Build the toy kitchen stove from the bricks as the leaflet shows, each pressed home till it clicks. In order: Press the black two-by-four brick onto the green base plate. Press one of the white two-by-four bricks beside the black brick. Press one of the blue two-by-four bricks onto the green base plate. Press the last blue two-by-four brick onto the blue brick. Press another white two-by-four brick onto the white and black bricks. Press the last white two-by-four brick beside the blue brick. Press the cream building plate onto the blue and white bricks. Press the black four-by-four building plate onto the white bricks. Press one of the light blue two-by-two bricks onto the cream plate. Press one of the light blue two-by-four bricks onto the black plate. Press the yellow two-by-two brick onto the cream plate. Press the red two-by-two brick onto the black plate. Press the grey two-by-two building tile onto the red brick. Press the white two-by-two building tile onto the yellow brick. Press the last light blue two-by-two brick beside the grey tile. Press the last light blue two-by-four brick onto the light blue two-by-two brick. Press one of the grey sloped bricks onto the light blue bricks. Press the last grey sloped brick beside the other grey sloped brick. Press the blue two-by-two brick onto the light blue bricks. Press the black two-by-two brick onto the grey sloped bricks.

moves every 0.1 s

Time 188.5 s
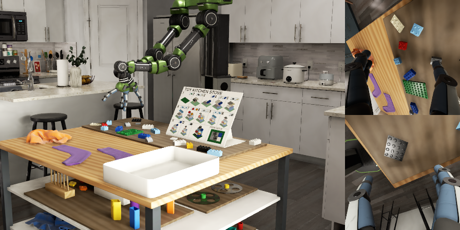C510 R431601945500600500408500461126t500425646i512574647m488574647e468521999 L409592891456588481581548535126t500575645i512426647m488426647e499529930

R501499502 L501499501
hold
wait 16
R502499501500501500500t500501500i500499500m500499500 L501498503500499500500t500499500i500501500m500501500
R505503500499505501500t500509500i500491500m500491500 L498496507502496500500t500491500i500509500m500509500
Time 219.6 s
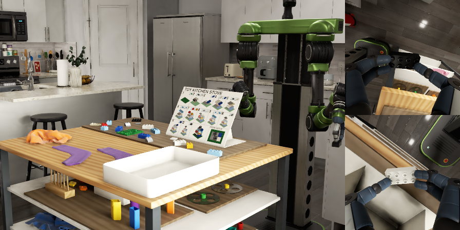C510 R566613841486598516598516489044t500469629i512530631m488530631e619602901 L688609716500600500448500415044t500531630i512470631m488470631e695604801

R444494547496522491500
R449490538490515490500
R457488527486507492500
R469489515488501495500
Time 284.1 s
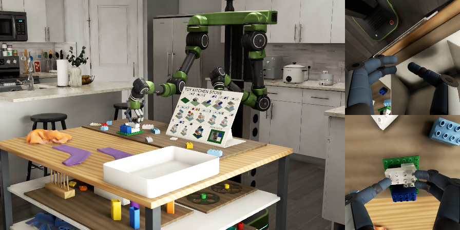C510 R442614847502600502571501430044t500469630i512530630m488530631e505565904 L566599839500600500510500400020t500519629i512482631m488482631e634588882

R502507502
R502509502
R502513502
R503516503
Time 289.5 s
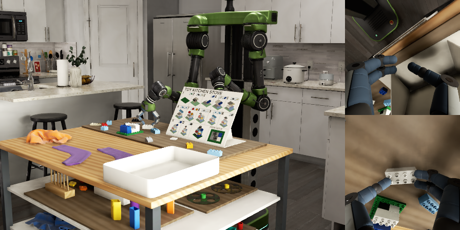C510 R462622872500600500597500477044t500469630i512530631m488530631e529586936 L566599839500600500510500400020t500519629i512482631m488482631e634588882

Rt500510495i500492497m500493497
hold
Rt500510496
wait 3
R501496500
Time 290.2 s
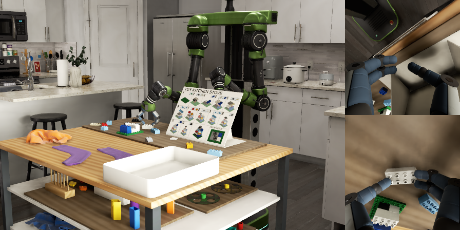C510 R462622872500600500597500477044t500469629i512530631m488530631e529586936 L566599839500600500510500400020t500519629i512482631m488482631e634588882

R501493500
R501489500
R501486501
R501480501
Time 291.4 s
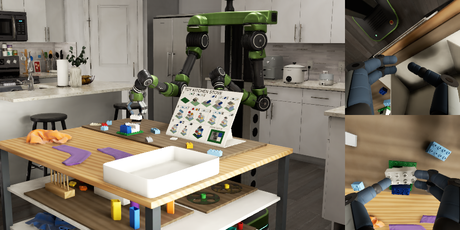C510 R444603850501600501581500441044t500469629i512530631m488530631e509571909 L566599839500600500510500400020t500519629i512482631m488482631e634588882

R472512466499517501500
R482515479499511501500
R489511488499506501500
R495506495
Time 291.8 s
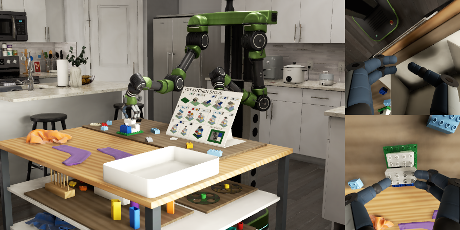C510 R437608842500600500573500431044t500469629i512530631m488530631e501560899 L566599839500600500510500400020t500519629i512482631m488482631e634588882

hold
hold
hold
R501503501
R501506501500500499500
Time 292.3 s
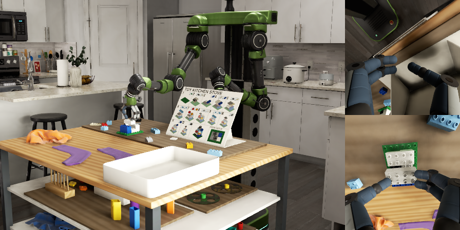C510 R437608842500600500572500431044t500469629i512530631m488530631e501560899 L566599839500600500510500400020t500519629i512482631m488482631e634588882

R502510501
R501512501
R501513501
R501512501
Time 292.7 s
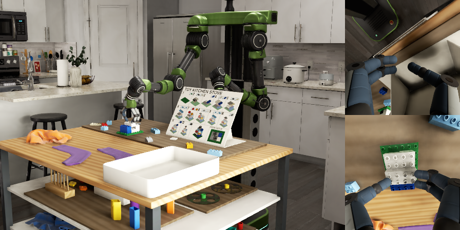C510 R437612842501600500572500431044t500469629i512530631m488530631e501560899 L566599839500600500510500400020t500519629i512482631m488482631e634588882

R501509501
R501506501
R501507502
R501509502
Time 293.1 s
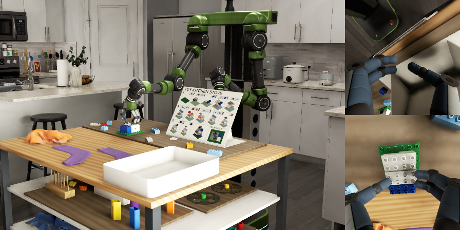C510 R437615842500600500572500431044t500470629i512530631m488530631e501560899 L566599839500600500510500400020t500519629i512482631m488482631e634588882

R502513503
R502515503
R503517503
R503518504500500499500
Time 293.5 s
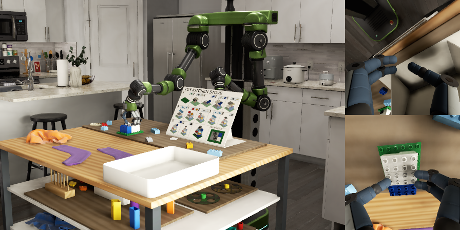C510 R437616842500600500573500431044t500469628i512530630m488530630e501560899 L566599839500600500510500400020t500519629i512482631m488482631e634588882

hold
R503516504
hold
hold
R502510503t500508499i500494500m500494500
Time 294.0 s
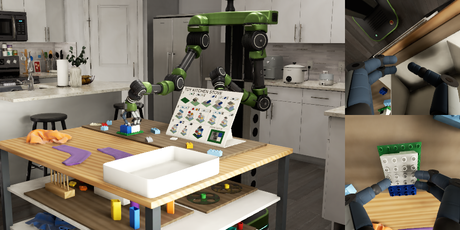C510 R437616842499600499573500431044t500469627i512530629m488530629e501560899 L566599839500600500510500400020t500519629i512482631m488482631e633588882

R501504502t500503500i500498500m500498500
R501500502t500499501i500501500m500501500
R500497501t500498503i500502502m500502502
R500494501t500497504m500502503
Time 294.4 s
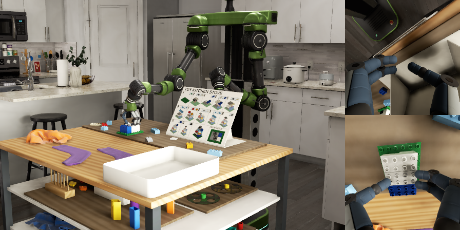C510 R437616842501600500573500431046t500469629i512532630m488531630e501560899 L565599839500600500510500400020t500519629i512482631m488482631e633588882

R500491501i500502502m500502503
R501484501i500501501
R499477503500499500500t500501499m500500499
R488476513500497500500t500501499m500500499
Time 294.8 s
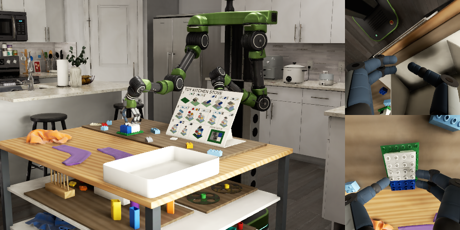C510 R437610842501600500573499432049t500467631i512533632m488533632e501560899 L566599839500600500510500400020t500519629i512482631m488482631e634588882

R474480526500494500500t500500499
R460490539500491500500t500499500m500500501
R451498546500489500500
R447504550500488500500
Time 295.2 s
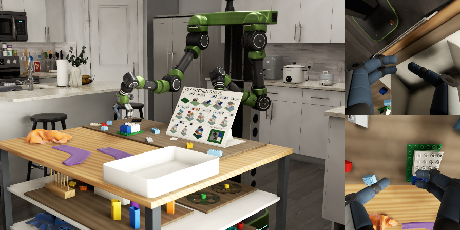C510 R423607855501600500580499440049t500466630i512533632m488533632e497562905 L566599839500600500510500400020t500519629i512482631m488482631e634588882

R446505551500488501500
R447506551500488501500
R447506551500488501500
R447507551500488501500
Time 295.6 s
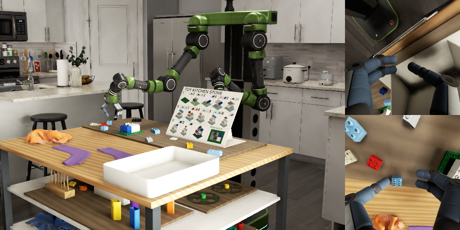C510 R405610872501600500588499452049t500466630i512533632m488533632e490563914 L566599839500600500510500400020t500519629i512482631m488482631e634588882

R446507551500488501500
R447508551500488501500
R448508550499488501500
R455507544499490501500
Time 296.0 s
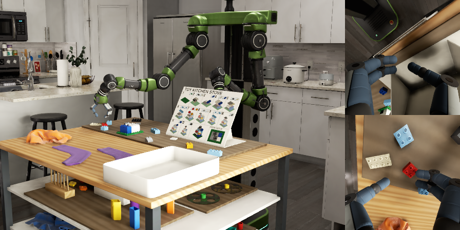C510 R386613890501600500594499465049t500466630i512533632m488533632e481559922 L565599839500600500510500400020t500519629i512482631m488482631e634588882

R463505536500492501500
R475504525500494501500
R485502515
R494500507
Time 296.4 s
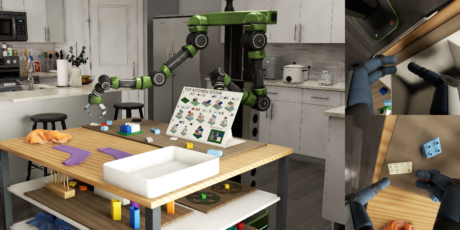C510 R377614898501600500596499471049t500466630i512533632m488533632e474555926 L565599839500600500510500400020t500519629i512482631m488482631e634588882

hold
hold
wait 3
R502498499
hold
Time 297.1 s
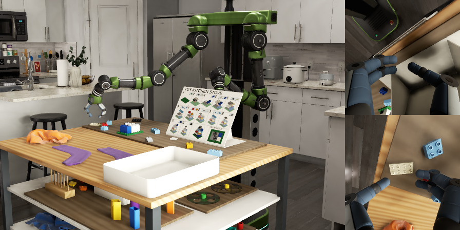C510 R377614899500600500596500471049t500466630i512533632m488533632e474555927 L565599839500600500510500400020t500519629i512482631m488482631e634588882

hold
R502499500
hold
hold
R502508502
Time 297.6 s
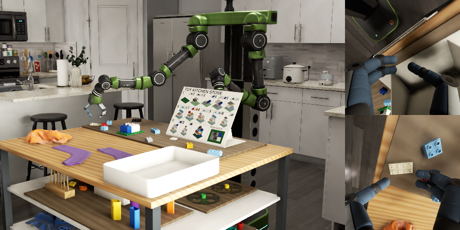C510 R377614898500600500596500471049t500466630i512533632m488533632e474555926 L565599839500600500510500400020t500519629i512482631m488482631e634588882

R502516503
R502523503
R501522502
R501518501
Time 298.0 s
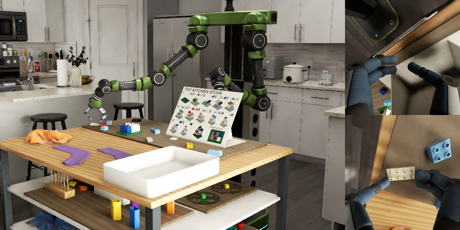C510 R377622899500600500596500471049t500466630i512533632m488533632e474554927 L565599839500600500510500400020t500519629i512482631m488482631e634588882

R501512500
R501507500
hold
R502501500
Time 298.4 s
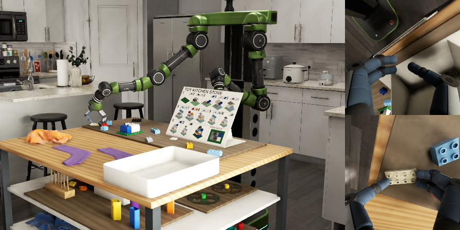C510 R377625899500600500596500471049t500466630i512533632m488533632e473553926 L565599839500600500510500400020t500519629i512482631m488482631e634588882

hold
Rt500504499i500496499m500496499
Rt500505499i500495499
hold
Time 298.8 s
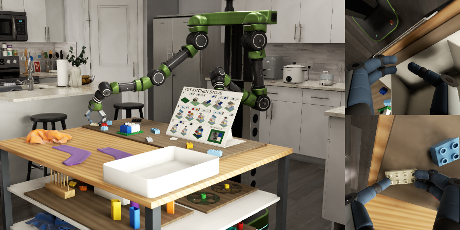C510 R377625899500600500596500471044t500469630i512530631m488530632e473553926 L566599839500600500510500400020t500519629i512482631m488482631e634588882

Rt500505500i500495500m500502500
Rt500502499i500498499m500498499
Rt500506497i500495498m500495498
Rt500509496i500493497m500492497
Rt500510495i500492497m500492497
Rt500510496
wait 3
R501495500
R501492500
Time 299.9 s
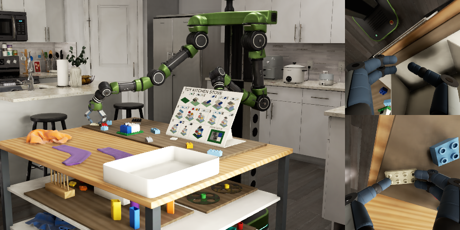C510 R377625899500600500596500471044t500469629i512530631m488530631e473553926 L565599839500600500510500400020t500519629i512482631m488482631e634588882

R501488500
R502485501
R502479501
R503474499
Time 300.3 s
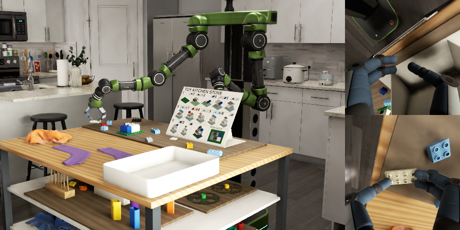C510 R377619899500600500596500471044t500469629i512530631m488530631e474555927 L565599839500600500510500400020t500519629i512482631m488482631e634588882

R511472489500502500500
R522474477500505500500
R533480465501508500500
R540485457501509500500
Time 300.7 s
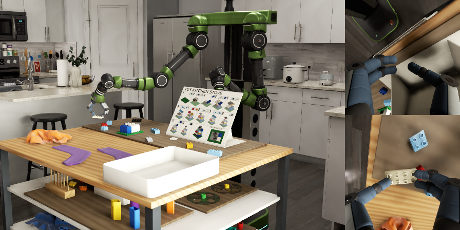C510 R384611891500600500594500466044t500469629i512530631m488530631e478557924 L565599839500600500510500400020t500519629i512482631m488482631e634588882

R543488453500510500500
R544489451500511500500
R544490452500511500500
R544490451500511499500
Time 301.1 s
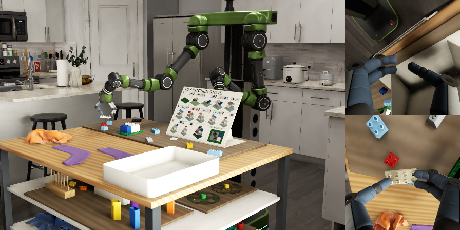C510 R399608874499600500589501454044t500469629i512530631m488530631e485560916 L566599839500600500510500400020t500519629i512482631m488482631e634588882

R544490451500511499500
R544490451500511499500
R544492452500511500500
R545494452500511499500
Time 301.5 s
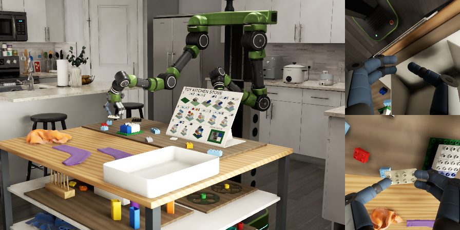C510 R414605857500600500582500443044t500469629i512530631m488530631e490558907 L566599839500600500510500400020t500519629i512482631m488482631e634588882

R544497452500510500500
R543501452500510500500
R538505458500509500500
R531507466500508500500
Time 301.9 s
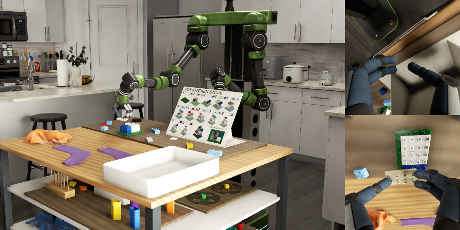C510 R427606841500600500575501433044t500469629i512530631m488530631e495553897 L566599839500600500510500400020t500519629i512482631m488482631e634588882

R521506478
R513505488499503500500
R507502495
hold
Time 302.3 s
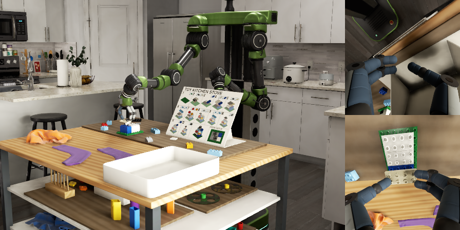C510 R432608836499600500572500431044t500469629i512530631m488530631e496550893 L566599839500600500510500400020t500519629i512482631m488482631e634588882

hold
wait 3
R500499502
R499499502
hold
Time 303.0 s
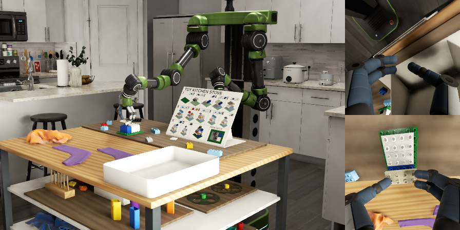C510 R431608836500600500572500431044t500469629i512530631m488530631e496551893 L566599839500600500510500400020t500519629i512482631m488482631e634588882

hold
hold
R501504502501500499500
R502509502
R502512502
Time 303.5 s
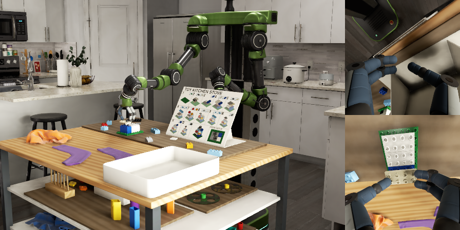C510 R431609836500600500572500431044t500469629i512530631m488530631e496550893 L566599839500600500510500400020t500519629i512482631m488482631e634588882

R502512501500500499500
R501509501
R501507501
R501506501
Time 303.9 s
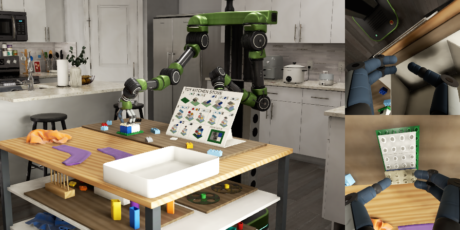C510 R432613836501600501572499431044t500469629i512530631m488530631e495549893 L566599839500600500510500400020t500519629i512482631m488482631e634588882

R502508502
R502512503
R503515503
R503517504
